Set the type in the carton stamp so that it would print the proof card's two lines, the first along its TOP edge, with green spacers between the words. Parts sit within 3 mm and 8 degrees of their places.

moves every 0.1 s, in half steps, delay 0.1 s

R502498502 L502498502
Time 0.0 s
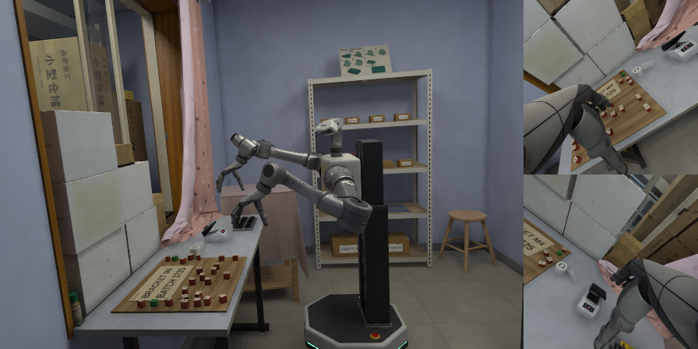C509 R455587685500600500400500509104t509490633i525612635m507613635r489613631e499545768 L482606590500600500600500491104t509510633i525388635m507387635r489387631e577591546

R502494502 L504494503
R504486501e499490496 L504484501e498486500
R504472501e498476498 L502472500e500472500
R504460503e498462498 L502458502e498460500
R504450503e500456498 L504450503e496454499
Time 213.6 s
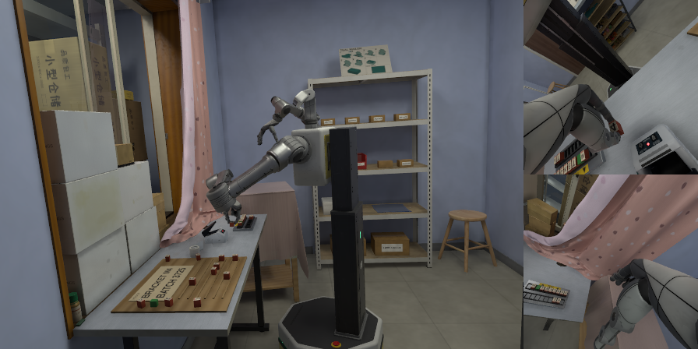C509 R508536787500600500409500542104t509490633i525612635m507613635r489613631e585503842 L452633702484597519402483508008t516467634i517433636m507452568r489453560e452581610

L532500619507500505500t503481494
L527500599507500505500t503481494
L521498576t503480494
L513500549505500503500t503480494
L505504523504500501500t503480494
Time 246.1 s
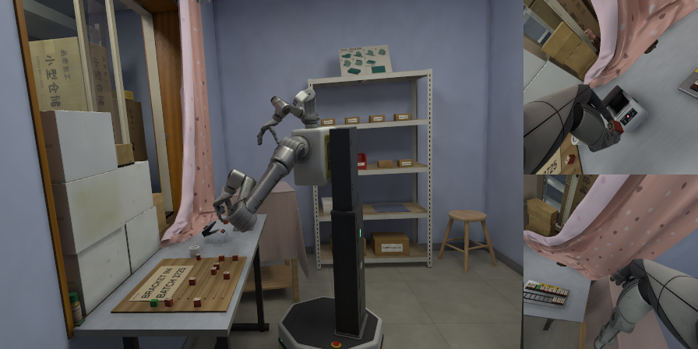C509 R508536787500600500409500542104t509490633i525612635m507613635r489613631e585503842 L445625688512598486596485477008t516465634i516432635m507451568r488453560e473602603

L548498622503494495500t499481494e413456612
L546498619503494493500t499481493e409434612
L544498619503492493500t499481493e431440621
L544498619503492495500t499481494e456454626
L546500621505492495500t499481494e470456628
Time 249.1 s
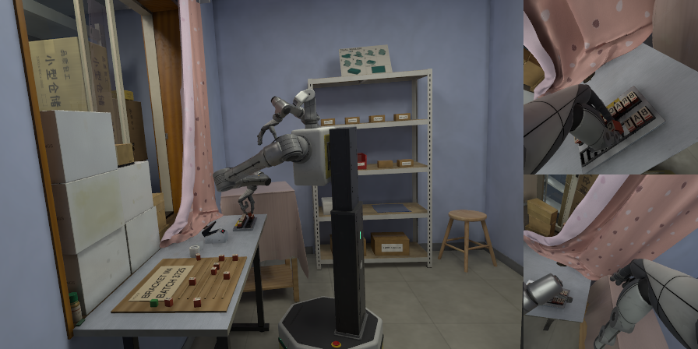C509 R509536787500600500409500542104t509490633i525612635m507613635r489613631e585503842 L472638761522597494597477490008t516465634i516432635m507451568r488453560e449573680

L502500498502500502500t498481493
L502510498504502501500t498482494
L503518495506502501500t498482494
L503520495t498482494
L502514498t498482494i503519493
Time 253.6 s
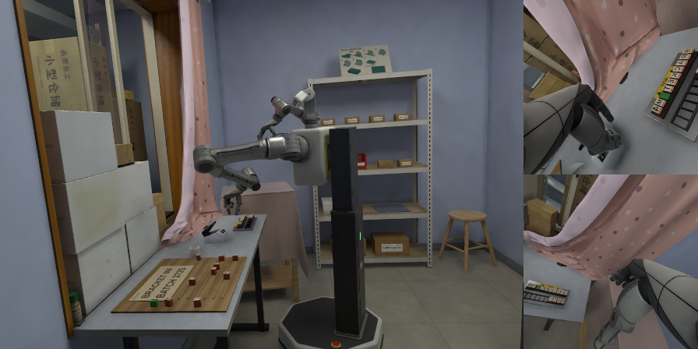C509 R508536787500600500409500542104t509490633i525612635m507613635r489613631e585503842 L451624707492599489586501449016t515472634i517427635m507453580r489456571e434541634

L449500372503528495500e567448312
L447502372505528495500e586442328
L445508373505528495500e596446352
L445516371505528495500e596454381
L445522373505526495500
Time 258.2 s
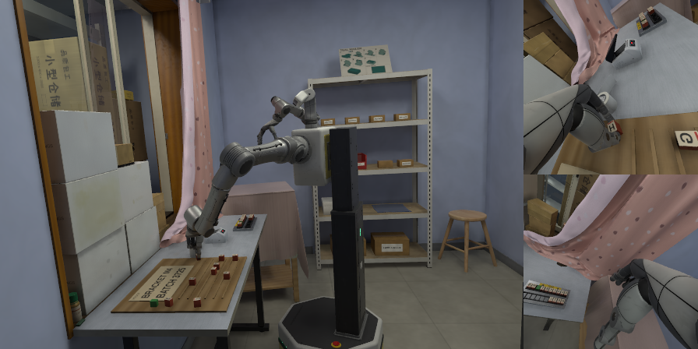C509 R508536787500600500409500542104t509490633i525612635m507613635r489613631e585503842 L418648624500600500538500408008t516466634i517432635m507453578r489456570e476537565

Lt502481494i502519494m500500497r500500497
L504490501t502481494m500500497r500500497
L504482501t502481494i502518494m500500497r500500497
L505468505500502500500t502481494m500500497r500499497
L508458513500506500500t502481494m500500497r500499497
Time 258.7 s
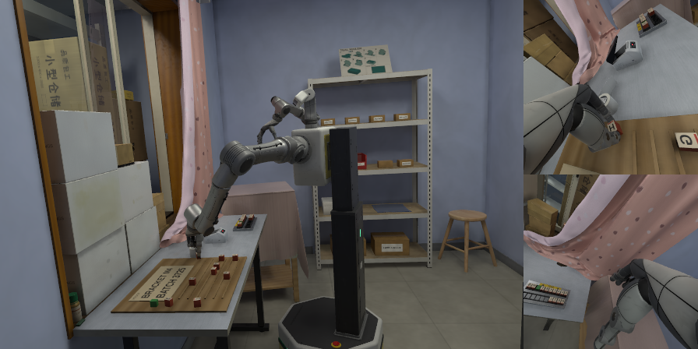C509 R508536786500600500409500542104t509490633i525612635m507613635r489613631e585503842 L418646624500600500538500408007t516466634i517432635m507453573r489456565e476536565

L515452532500516502500t502481494m500500497r500499497
L526454555503526504500t502481494m500500497r500499497
L536460582505536503500t502481494m500499497
L545468602505546505500t502481494r500499499
L551482616505552505500t501481494r500499499
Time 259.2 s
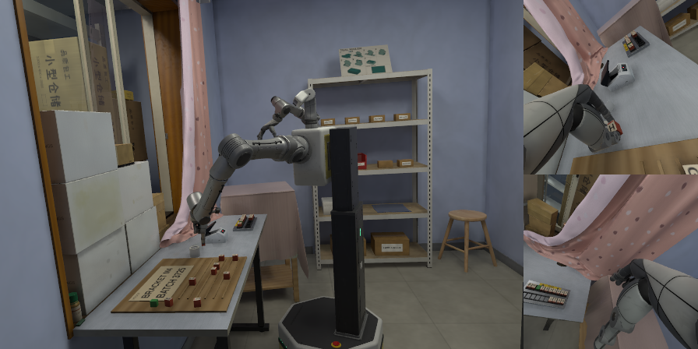C509 R508536786500600500409500542104t509490633i525612635m507613635r489613631e585503842 L424634639497600502516503401008t516466634i517432635m507452569r489455561e475529567

L552492622507554505500t501481494
L553498624508556503500t501481494
L554498621508556503500t501481494
L554498621508556503500t501481494
L552498622508554503500t501481494
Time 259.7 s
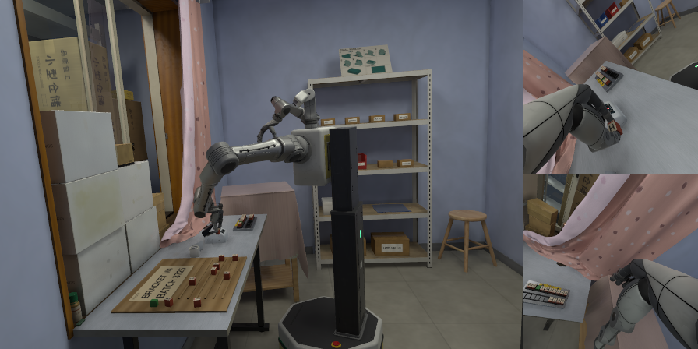C509 R508536787500600500409500542104t509490633i525612635m507613635r489613631e585503842 L437633672495599510466508406008t516466634i517432635m507452568r489454560e461537578

L552498622508554501500t501481494
L552498620508554501500t501481494
L552498620510554501500t501481494
L552498620510556499500t501481494
L550498620508554497500t501481494
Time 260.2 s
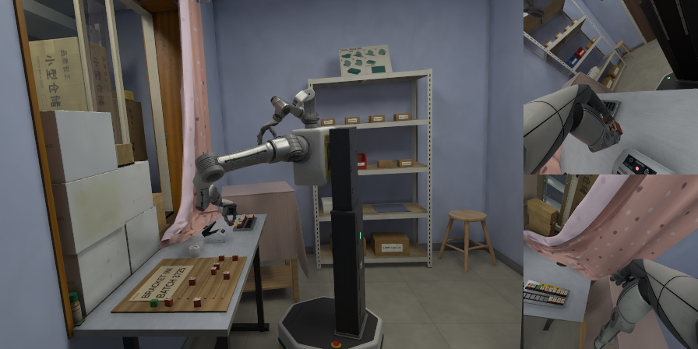C509 R508536787500600500409500542104t509490633i525612635m507613635r489613631e585503842 L451633705502598520424514437008t516466634i517432635m507452568r489454560e444548604

L548496620508554497500t501481494
L550496620510554497500t501481494
L550498620510552497500t501481494
L547500614508550497500t501481494
L544498605506548497500t501481494
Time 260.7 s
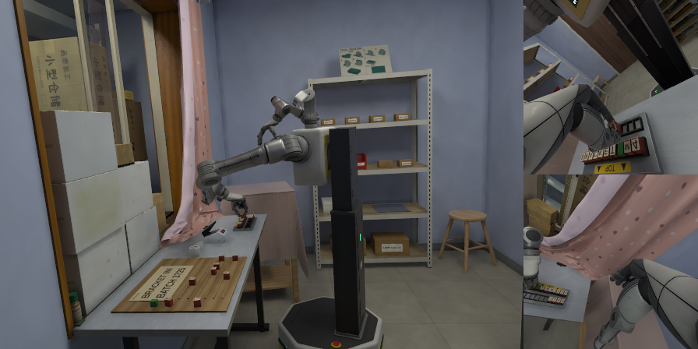C509 R508536787500600500409500542104t509490633i525612635m507613635r489613631e585503842 L464633738517596522404521483008t516466634i517432635m507452568r489454560e436558644

L537498584506538497500t501481494
L527498559504526497500t501481494
L515502532502514500500t501481494
L506506513502506502500t501481494
L502512502t501481494
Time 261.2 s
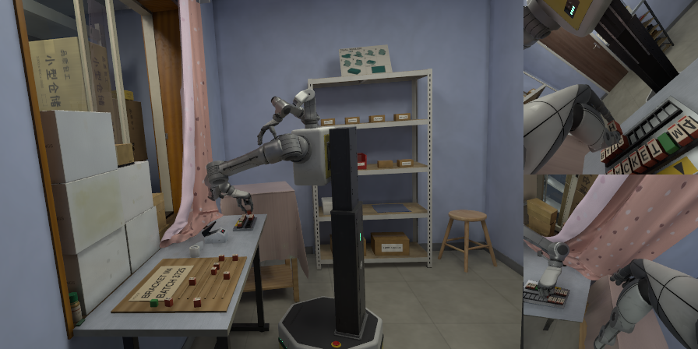C509 R509536787500600500409500542104t509490633i525612635m507613635r489613631e585503842 L471634756525595519403523510008t516466634i517432635m507452568r489454560e442563673

L502514498t501481494
L502514498500500500500t501481494
L502510498t501481494
L501506496t501481494
L499502496t500481494
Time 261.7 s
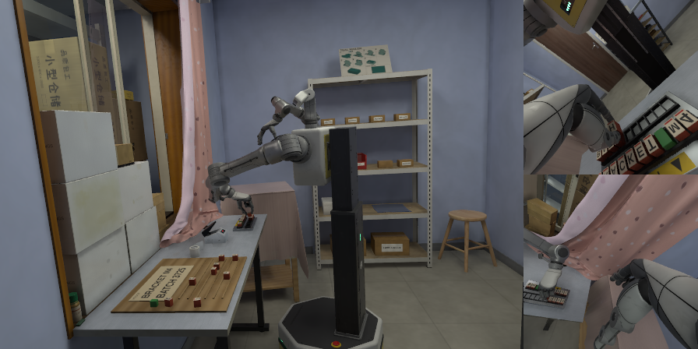C509 R509536787500600500409500542104t509490633i525612635m507613635r489613631e585503842 L471637756525595520403523511008t516466634i517432635m507452568r489454560e443565675

Lt500481494
Lt500481494
L502498498t500481494
Lt500481493
Lt500481493
Lt500481494
L499498496t500481494
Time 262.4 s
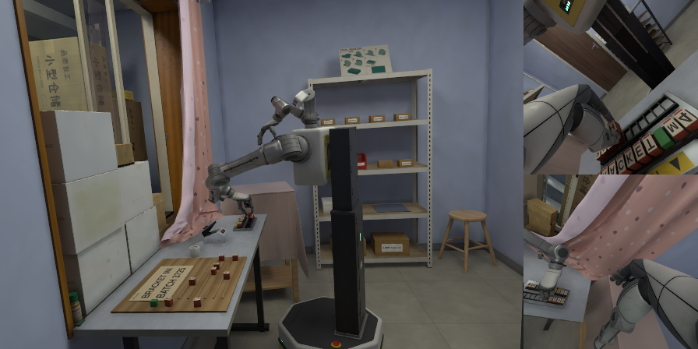C509 R509536787500600500409500542104t509490633i525612635m507613635r489613631e585503842 L471638756525595520403523511008t516466634i517432635m507452568r489454560e443565675

L499498494t500481494
Lt500481494
Lt500481494
Lt500481494
Lt500481494
L502504498500502500500t500481494
L503516495500506500500t500481494
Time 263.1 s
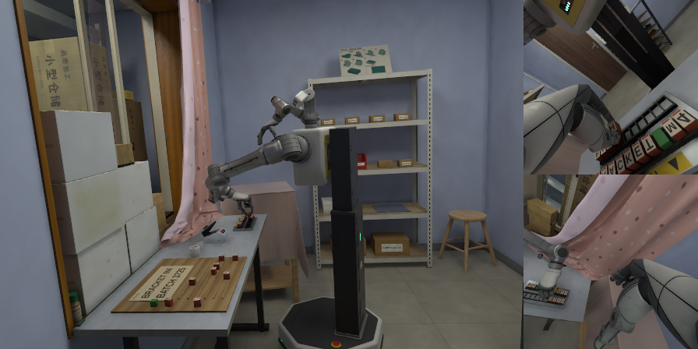C509 R509536787500600500409500542104t509490633i525612635m507613635r489613631e585503842 L471638756525595520403523511008t516466634i517432635m507452568r489454560e443565674

L503520495498506500500t500481494
L502518498t500481494
L502514498t500481494i503519493
L501510496t500481494
L499504496t500481494
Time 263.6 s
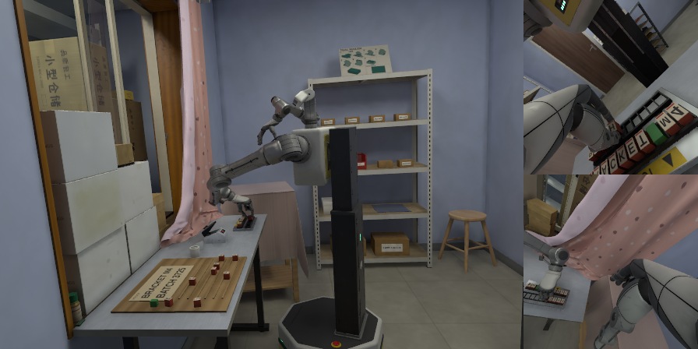C509 R509536787500600500409500542104t509490633i525612635m507613635r489613631e585503842 L471642756525595518404523514008t516466634i517432635m507452568r489454560e445568677

L497500494t500481494
L497500494500500502500t500481494
L499502496t500481494
L504504499493500509500t500481494
L509506505483500521500t500481494
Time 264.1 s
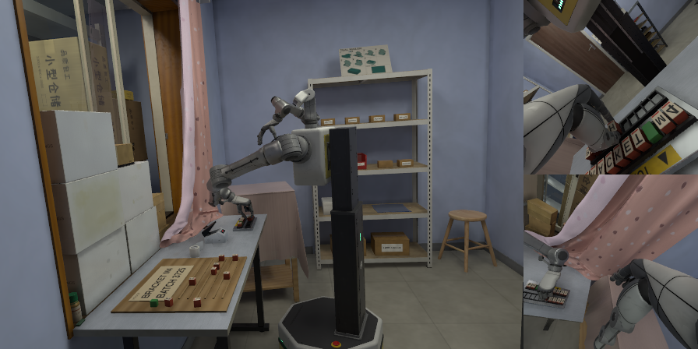C509 R509536787500600500409500542104t509490633i525612635m507613635r489613631e585503842 L471644755525595518404522514008t516466634i517433635m507452568r489454560e445568676

L513506508478500530500t499481494
L515506508474500532500t499481494e513454561
L511504504479500525500t499481494
L504500501492500513500t499481494
Lt499481494
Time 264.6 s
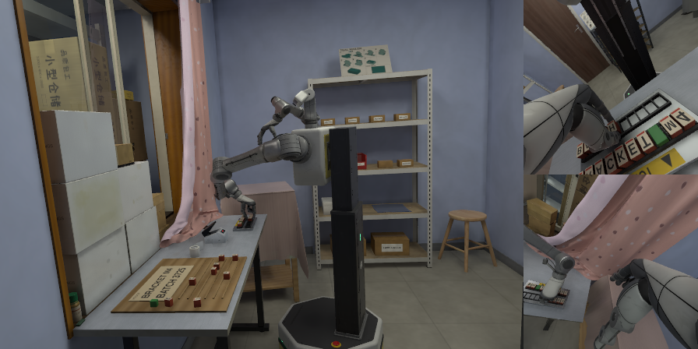C509 R509536787500600500409500542104t509490633i525612635m507613635r489613631e585503842 L473646757502600499401502511008t516466634i517433635m507452568r489454560e447559688

L499498496500500500500t499481494
Lt499481494
Lt499481494
Lt499481494
Lt499485496i502514496
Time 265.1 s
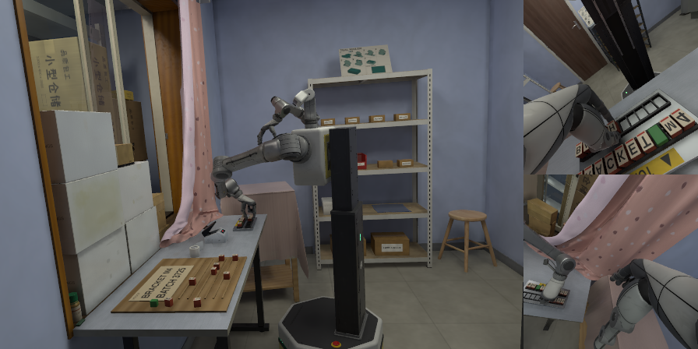C509 R508536787500600500409500542104t509490633i525612635m507613635r489613631e585503842 L472646757500600498401501511008t516466634i517433635m507452568r489454560e447558689

Lt500495499i501505499
Lt500501500i500499500
hold
Lt500501500
Li500499500
Lt500503500i500497500
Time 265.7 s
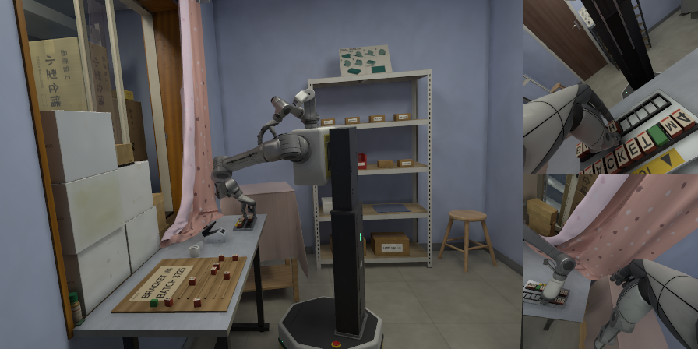C509 R509536787500600500409500542104t509490633i525612635m507613635r489613631e585503842 L473646757500600498401501511011t515468634i516430635m507452568r489454560e447558689

Lt499504500i500496500
Li500498500m500500502r500501502
Lm500501506r500501505
L502496498m500500506r500503507
L502490498m500499505r500502507
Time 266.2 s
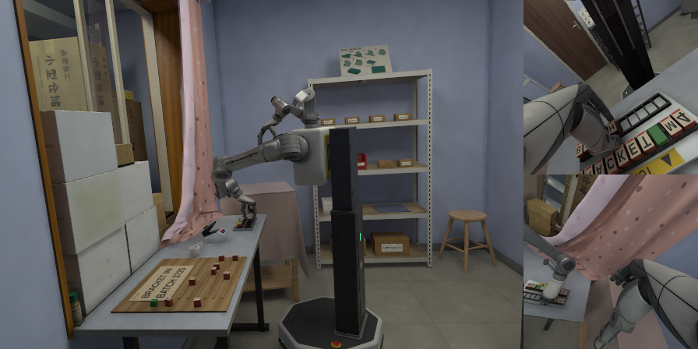C509 R509536787500600500409500542104t509490633i525612635m507613635r489613631e585503842 L473646757500600498401501511016t515472634i516427635m507453572r489455563e447558689

L502482498i500499500m500499504r500501506
L501472496
L499464490500498500500m500500502r500500502
L494460475500490500500m500500502r500500501
L487464453500482500500
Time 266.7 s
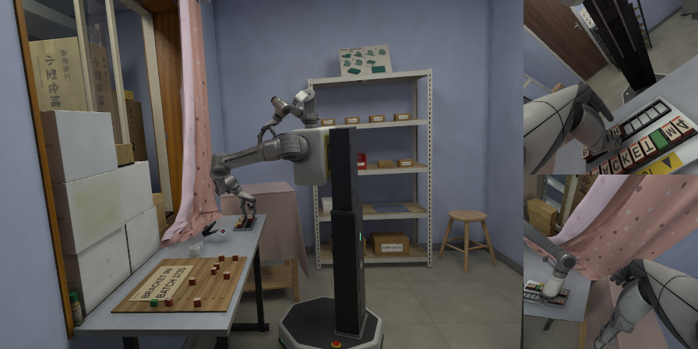C509 R509536787500600500409500542104t509490633i525612635m507613635r489613631e585503842 L472638754500600498400500508017t515472634i517426635m507452577r489457571e443553685

L477474425500472500500m500500502
L467486402500462498500
L463494384502456498500m500501501
L459500375502452498500
L459500373500452498500m499501501
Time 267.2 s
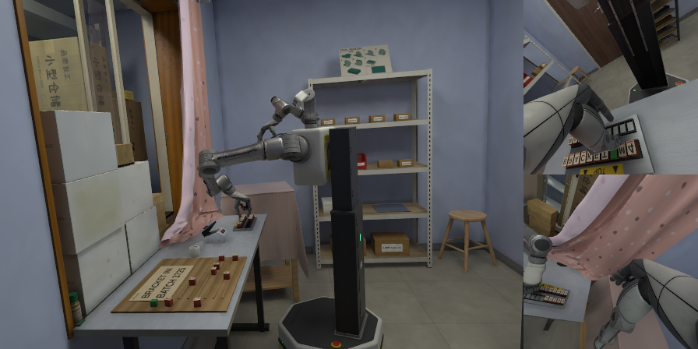C509 R508536787500600500409500542104t509490633i525612635m507613635r489613631e585503842 L465635732500600499403500478017t515472634i517426635m507452579r489457571e435547659

L461500370500452498500
L461498372500450500500
L459498375498450500500
L459500373498452500500
L459500373500452500500
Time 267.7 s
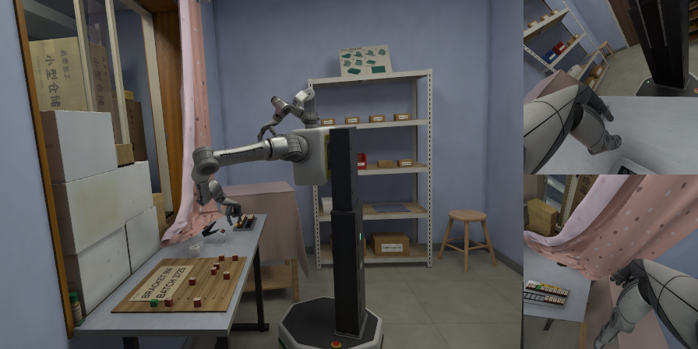C509 R508536787500600500409500542104t509490633i525612635m507613635r489613631e585503842 L452635694501600499426500432017t515472634i517426635m506453580r489457571e441540608

L459500375500452500500e561472380
L462500376500452500500
L461500374500450500500
L459500375500450500500
L459500375500450500500
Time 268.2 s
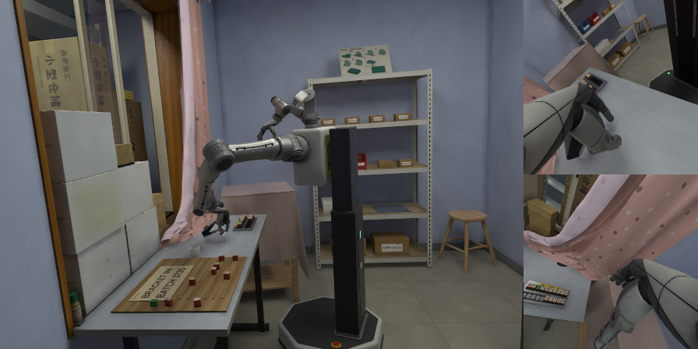C509 R508536787500600500409500542104t509490633i525612635m507613635r489613631e585503842 L443635663501600500461501408017t515472634i517426635m506453580r489457571e457534583

L459498375498452500500
L459498375498452502500
L462500376500452502500
L462500376500450502500
L462500376498450502500
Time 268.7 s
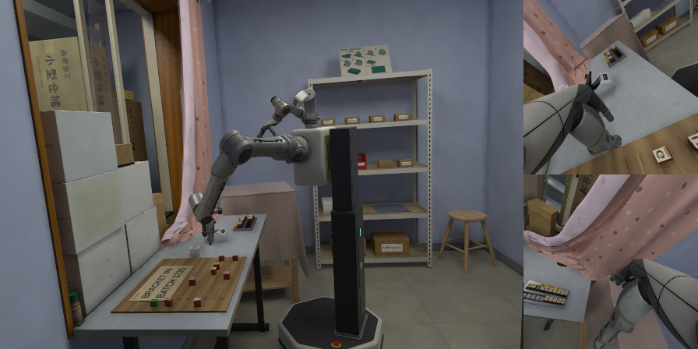C509 R508536787500600500409500542104t509490633i525612635m507613635r489613631e585503842 L432635629501600501506501400017t515472634i517426635m506453580r489457571e477526566

L461500374498450500500
L462500376498450500500
L460500379498452502500
L460500377498452502500
L460500379498450502500
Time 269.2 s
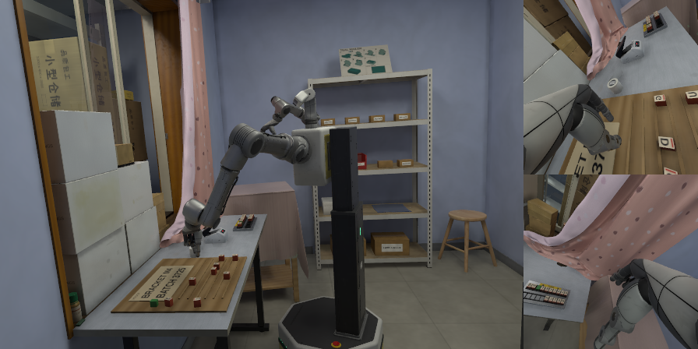C509 R508536786500600500409500542104t509490633i525612635m507613635r489613631e585503842 L421635594501600501550500413017t515472634i517426635m506453580r489457571e486520561

L460500379498450502500
L460498379498450502500
L460498379498450500500
L460500379498450500500e486524502
L458502381498450502500
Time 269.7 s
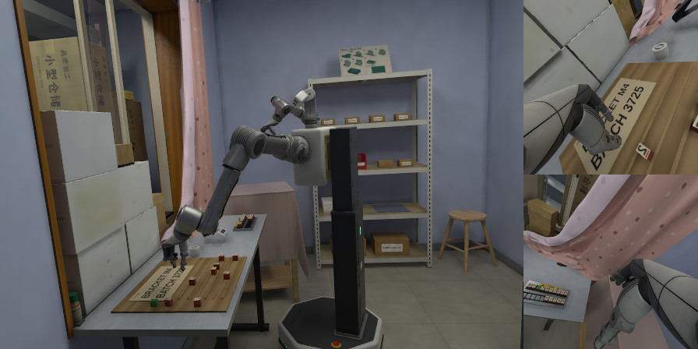C509 R508536786500600500409500542104t509490633i525612635m507613635r489613631e585503842 L410635559501600501584500446017t515472634i517426635m506453580r489457571e488522560

L456502383498452502500
L461508384498454500500
L465512402498458500500
L473518423498466502500
L481522452498478502500
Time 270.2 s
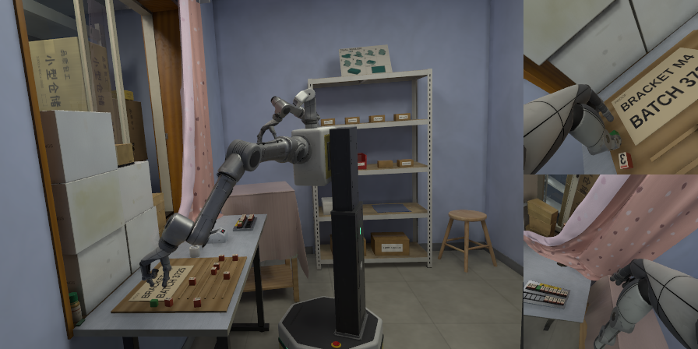C509 R508536786500600500409500542104t509490633i525612635m507613635r489613631e585503842 L400637529501600501599500484017t515472634i517426635m506453580r489457571e483533561

L490522475498488500500
L497518492
L498512502
L501506504
hold
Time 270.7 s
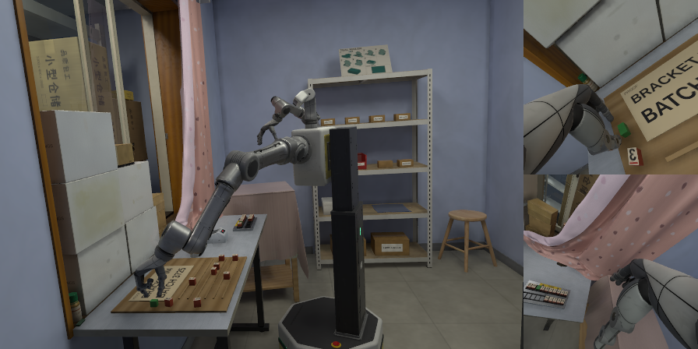C509 R508536786500600500409500542104t509490633i525612635m507613635r489613631e585503842 L398641523500600500600500492017t515472634i517426635m506453580r489457571e480543563

hold
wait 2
L503498504
L503498506
L503496506
hold
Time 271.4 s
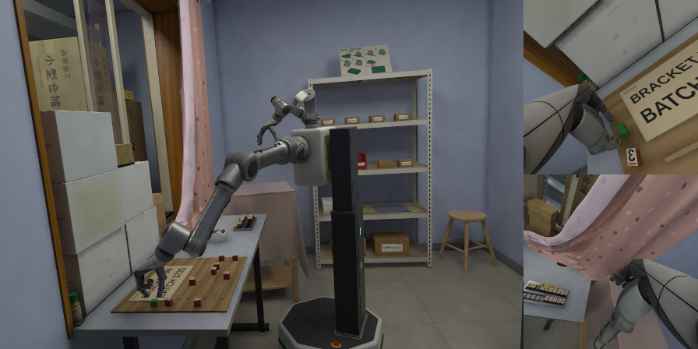C509 R508536786500600500409500542104t509490633i525612635m507613635r489613631e585503842 L398642524500600500600500492017t515472634i517426635m506453580r489457571e480543563

hold
L501506508500498500500
L502516512
L501524510
L503524504500500502500
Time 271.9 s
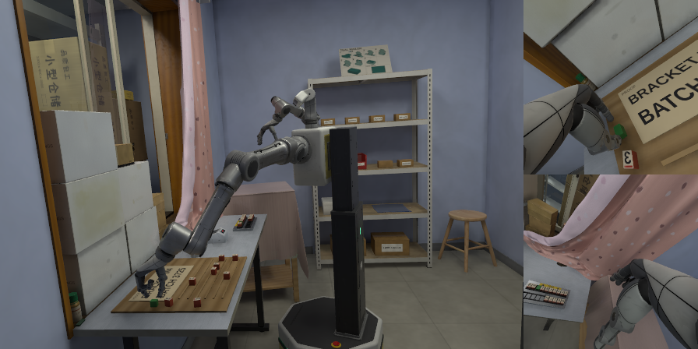C509 R508536786500600500409500542104t509490633i525612635m507613635r489613631e585503842 L398644525500600500600500493017t515472634i517426635m506453580r489457571e480543563

L502518502
L502510502
hold
hold
hold
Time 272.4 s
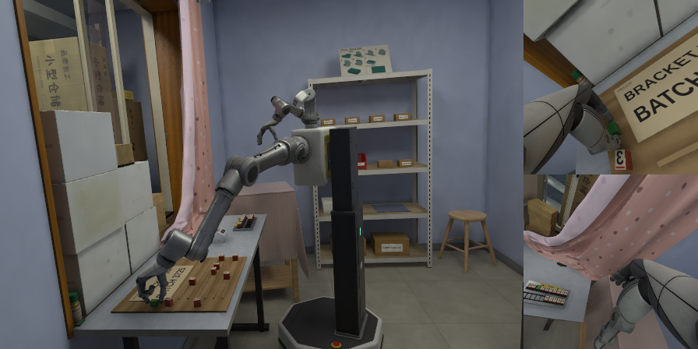C509 R508536786500600500409500542104t509490633i525612635m507613635r489613631e585503842 L397648526500600500600500493017t515472634i517426635m506453580r489457571e480548563

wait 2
L504496499
hold
L502496500
hold
L502498502
